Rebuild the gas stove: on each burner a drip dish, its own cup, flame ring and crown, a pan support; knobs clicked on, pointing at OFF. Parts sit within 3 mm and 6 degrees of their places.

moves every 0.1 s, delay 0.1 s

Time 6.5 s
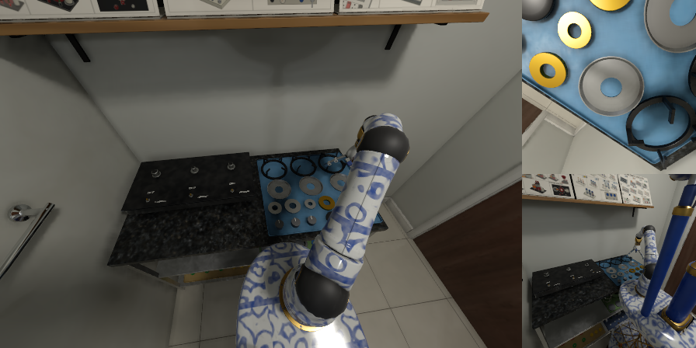C549 R603657393500600500469500595142t500391627i595555629m405555629e566564327

hold
R501504501500499500500t500502501i498499501m502499501
R503510504500498500500t500507506i493496505m507496505
R505518507500497500500t500512510i489494508m511494508
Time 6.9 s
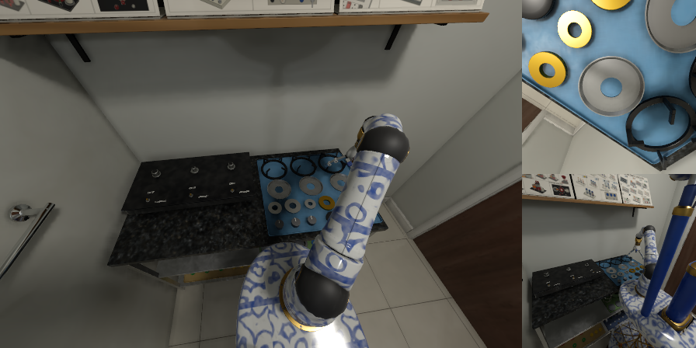C549 R604659393500600500468500595142t500393629i593553631m407553631e566565328

R506525509500497500500t500512510i489494508m511494508
R506530509501496500500t500513509i490495507m510494507
R505532508501496500500t500512508i491495506m509495506
R503529505501497500500t500511507i489494508m511494508
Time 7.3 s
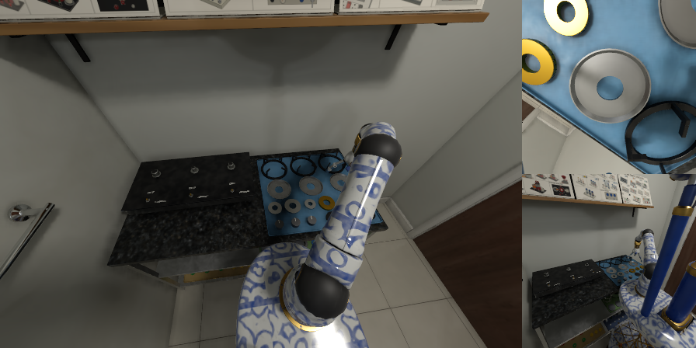C549 R606672397500600500463500593142t500409641i581547639m419546640e570575332

R501524501500498500500t500509506i490494507m509495507
R500517500t500508503i491495505m509495505
R500511500t500507502i491495503m509495503
R499506500t500507500i497498501m504497501
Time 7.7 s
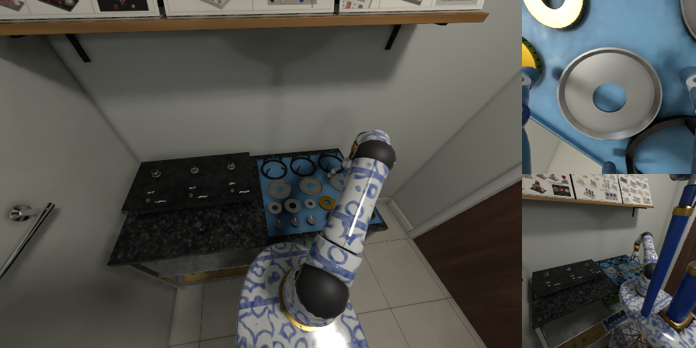C549 R607680397500600500461500592142t500420647i570540646m430540646e571579334

Rt500504500i496498500m504498500
Rt500501501i488493503m511493503
Rt500498500i498499500m501499500
Rt500507502i492495502m509495502
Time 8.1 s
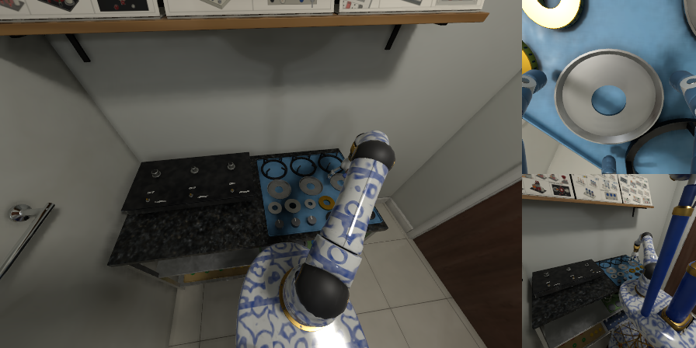C549 R606681397500600500461500592130t500423647i561536648m438535648e571579334

R500501499t500501499i505502498m496503498
R500504499
R500505499
R500505500
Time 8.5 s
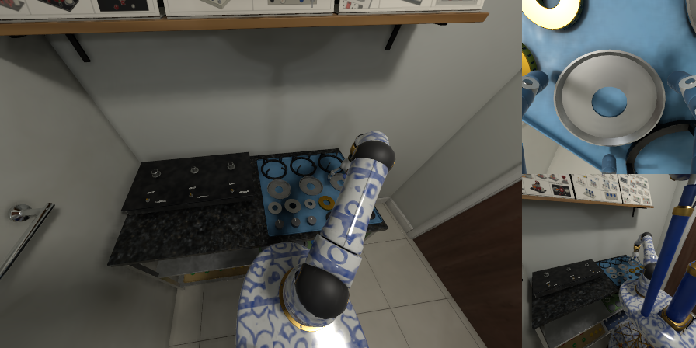C549 R606682397500600500461500592134t500424646i565537647m435538647e571580334

R500504500i501501500
R500505500
R500505500
R500505500
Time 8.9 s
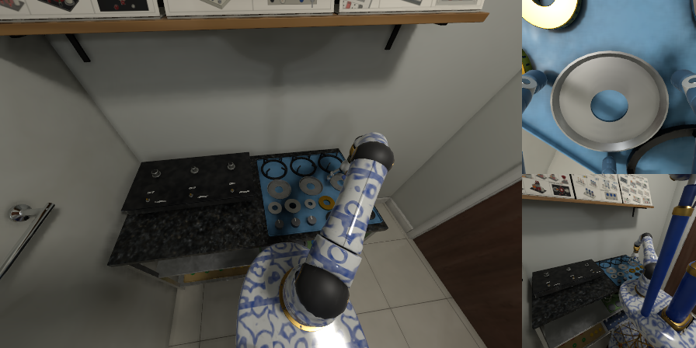C549 R607684397500600500461500592136t500424646i566538647m435538646e571581335

R500504500
R500504500
R500505500
R500500500
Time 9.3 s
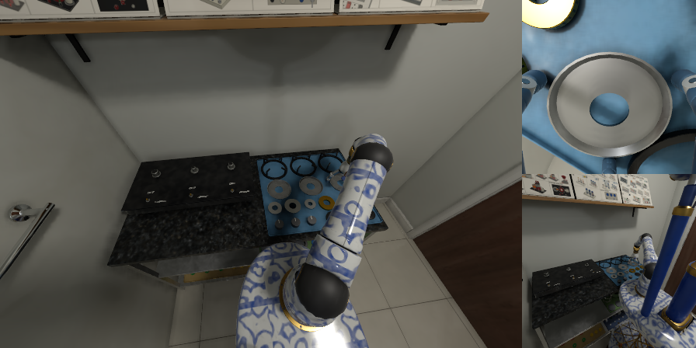C549 R607686397499600500461500592137t500424646i567538646m435538646e572582335

hold
Ri499500500
hold
hold
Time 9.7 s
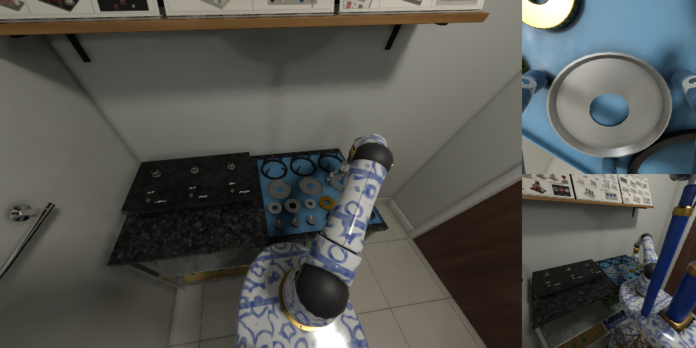C549 R607685397499600500461500592137t500424646i566538646m434538646e572582335

hold
R499499500t500502500i498499500m502499500
Rt500508500i493496500m507496500
R499499500t500512500i489494500m510494500
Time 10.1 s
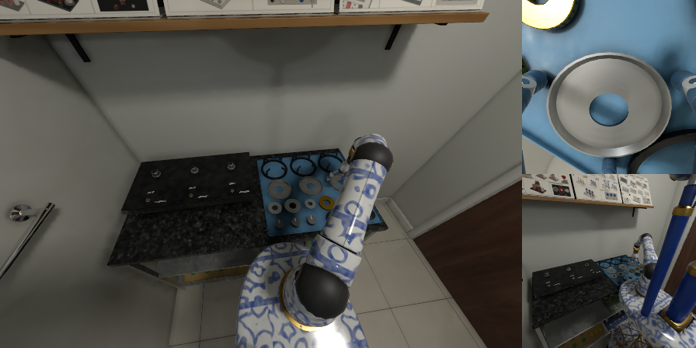C549 R606685397500600500461500592131t500427646i564537646m437537647e572582335

Rt500504501i495497501m505497501
Rt500507502i490494502m510494502
Rt500512502i484490502m517490502
Rt500513502i483490502m517489502
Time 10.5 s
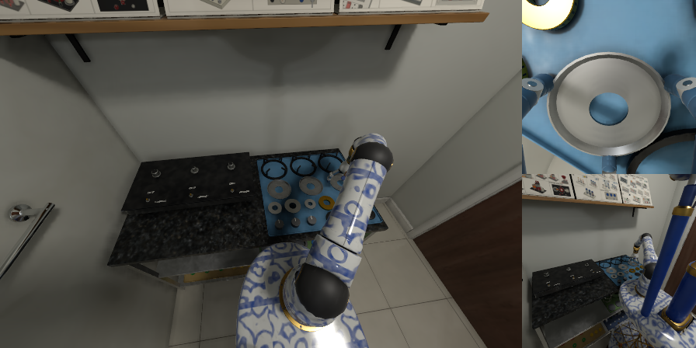C549 R606685397500600500461500592118t500432647i558533647m442534647e571582335

R500499500
R500492500t500512501
R498482500
R488469500
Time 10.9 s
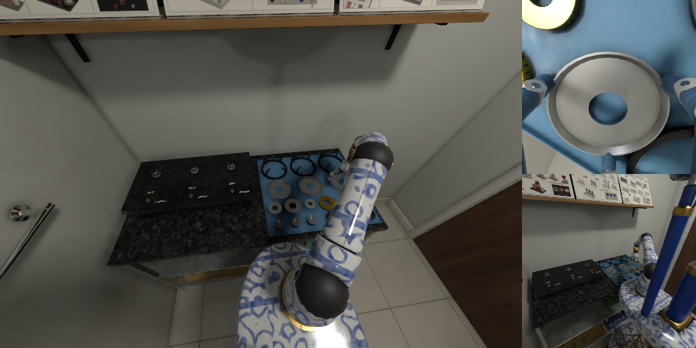C549 R606681397500600500461500592117t500432647i557533647m442533647e571579334

R476462501
R461464503
R449472504500500500500
R441480505
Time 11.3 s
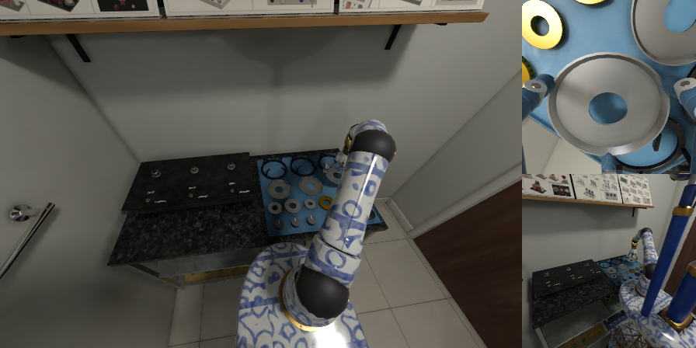C549 R590667398500600501461500592117t500432647i557533647m442533647e561566331

R439486505
R438490505
R438492505
R438493505
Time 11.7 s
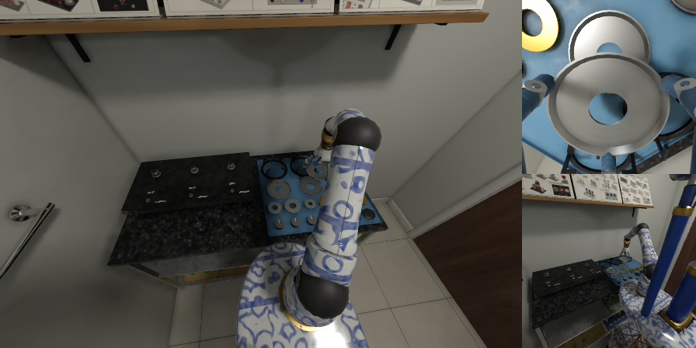C549 R563662400500600500461500592117t500432647i557533647m442533647e547559330

R438493505
R438493505
R438493505
R438493505
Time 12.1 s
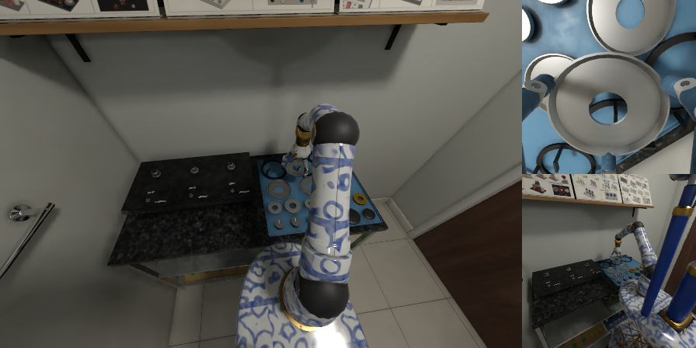C549 R536659402500600500461500592117t500432647i557533647m442533647e535557330

R438493505501499501500
R438493506
R438493506
R437493505500500500500
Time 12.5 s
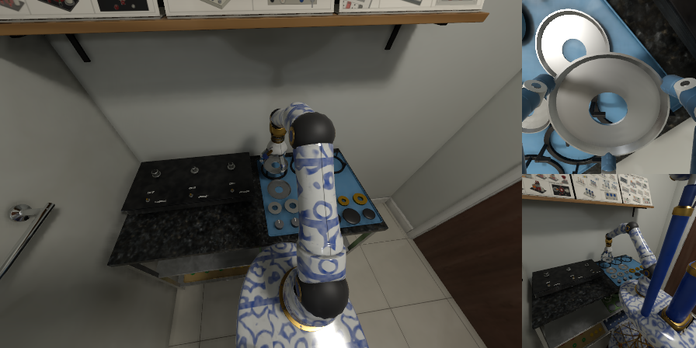C549 R509656404500600500461500592117t500432647i557533647m442533647e523559331

R438494505
R438494505
R438494506i486490501
R438495505
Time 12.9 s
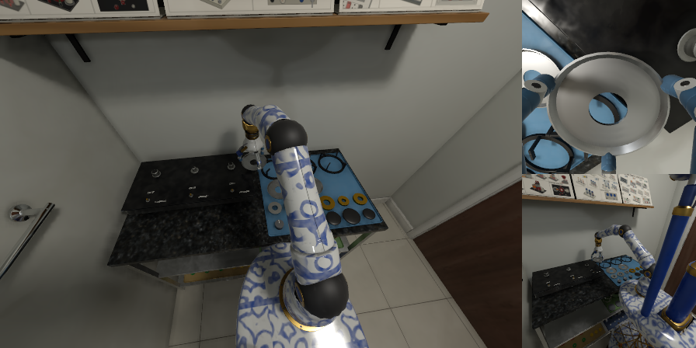C549 R482653406501600500461500592117t500432647i557533647m442533647e509566333

R440498505
R448502504
R459507503
R475511503501501501500
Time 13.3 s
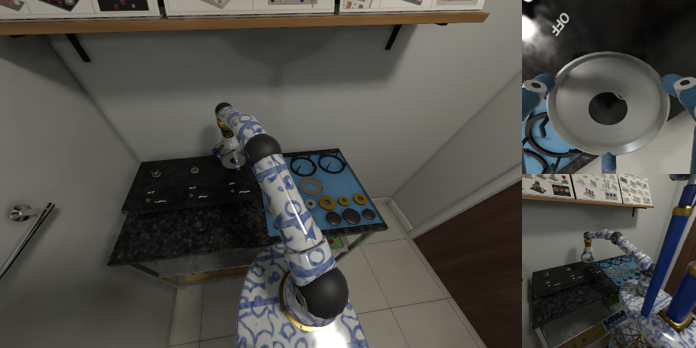C549 R459654407501600500460501592117t500432647i557532647m443533647e497580336

R489512502
R497507501
hold
R500500500
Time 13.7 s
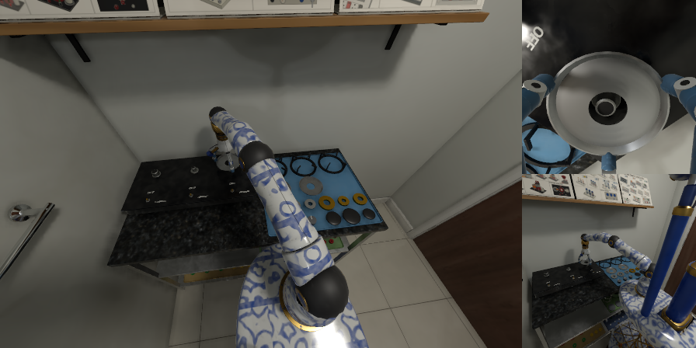C549 R456658408500600500461500592117t500432647i557532647m443533647e495584337

hold
R501500500m515489501
R503504501
R505509502
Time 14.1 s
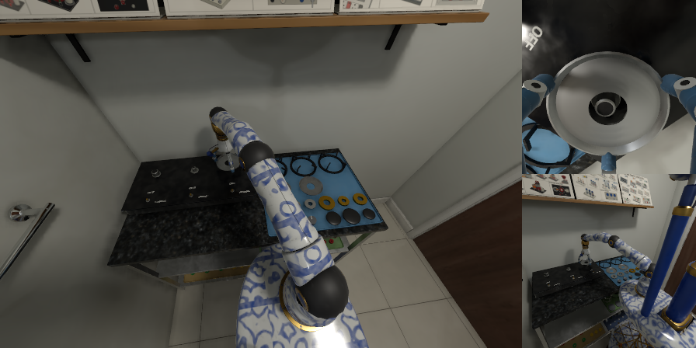C549 R456659408500600500461500592117t500432647i557532647m442533647e496583337

R505514503
R503516502
R501512501
R501507500
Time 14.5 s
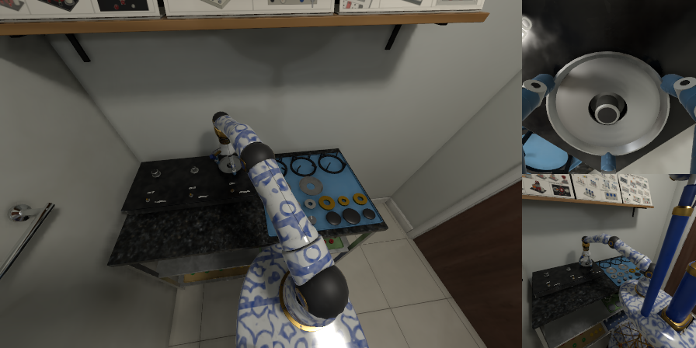C549 R458665409500600500461500592117t500432647i557532647m442533647e496586338

R500504500
R500504500
hold
hold
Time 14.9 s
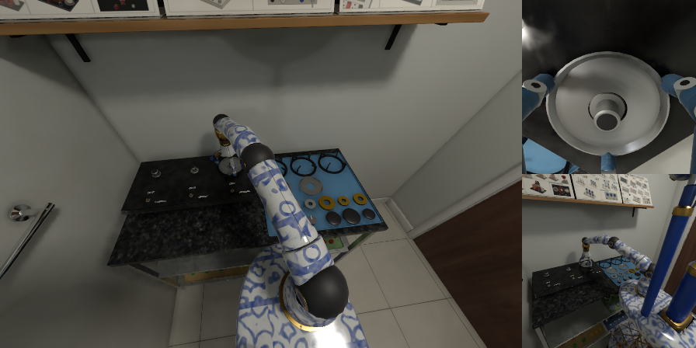C549 R458666409500600500461500592118t500432647i557532647m442533647e496586339

hold
R500501500t500510501i489494501m511492501
Rt500503501i496498501m504497501
Rt500499500i501500500m499500500
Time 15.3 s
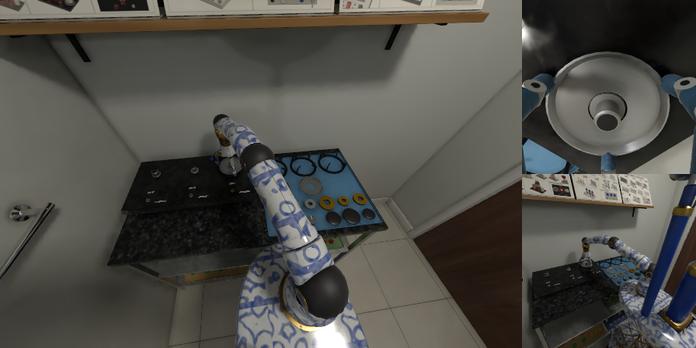C549 R458667409500600500461500592118t500432647i557533647m442533647e496587339

Rt500499500i501500500m499501500
Rt500499500i502501500m499501500
R500499500t500498500i502501500m498501500
R500491500t500494500i505503500m495503500
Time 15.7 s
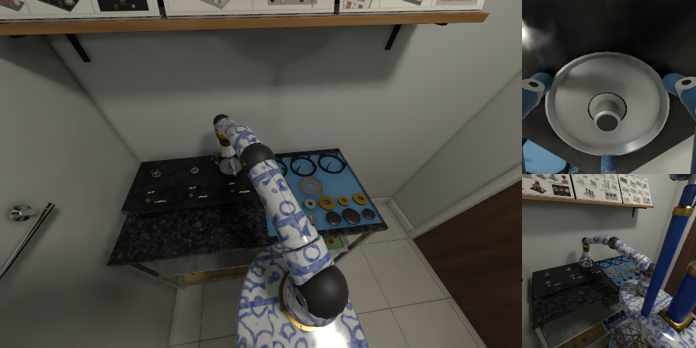C549 R458667409500600500461500592123t500429647i560534647m440534647e496586339

R503482499t500498500i503502500m497502500
R516476497t500496500i505503500m496503500
R531476494500501500500
R547483491i502502499m498502499
